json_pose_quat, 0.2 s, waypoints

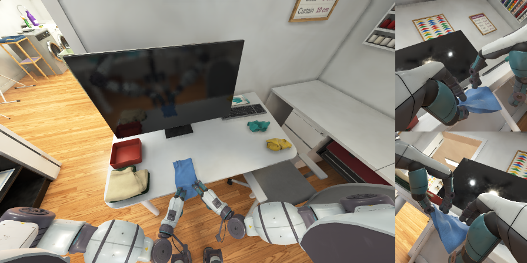R 352 -37 272, 59 45 -67, 54 40 74, 79, tips 21 8 153, 30 108 155, 6 108 155. L 340 55 292, 72 -21 -66, -63 20 -75, 13, tips 22 -39 153, 30 -72 155, 6 -72 155. Base. Head -5 48. Camera 103 -7 1073, 67 -6 -74, -9 -100 0
{"right": {"position": [0.352, -0.037, 0.272], "rotation": [0.180, 0.410, 0.817, 0.363], "gripper": 0.079, "thumb": [0.021, 0.008, 0.153], "index": [0.030, 0.108, 0.155], "middle": [0.006, 0.108, 0.155]}, "left": {"position": [0.340, 0.055, 0.292], "rotation": [0.250, -0.541, 0.733, -0.328], "gripper": 0.013, "thumb": [0.022, -0.039, 0.153], "index": [0.030, -0.072, 0.155], "middle": [0.006, -0.072, 0.155]}, "base": [0.000, 0.000, 0.000], "head": [-0.086, 0.836]}

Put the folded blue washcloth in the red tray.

{"right": {"position": [0.352, -0.036, 0.272], "index": [0.030, 0.107, 0.155]}, "left": {"position": [0.338, 0.055, 0.289], "gripper": 0.003, "thumb": [0.021, -0.044, 0.153], "index": [0.030, -0.065, 0.155], "middle": [0.006, -0.066, 0.155]}}
